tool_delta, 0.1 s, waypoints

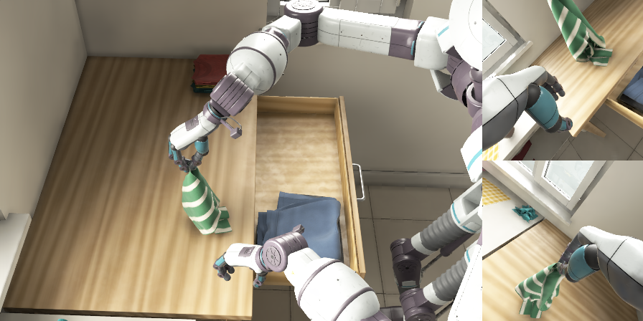R -125 1182 1062, 0 100 0, -99 0 -12, 0, tips 21 54 150, 27 69 154, 7 63 151. L 18 1388 845, 0 100 0, 91 0 -41, 60, tips 21 -18 153, 30 -98 154, 6 -98 155. Base. Camera 1618, 1 74 67, 100 -1 0

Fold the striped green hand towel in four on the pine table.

R498519498500500492500t504523489i501480491m500497499 L500500499500500500501t500500500i500500500m500501500 B500500500
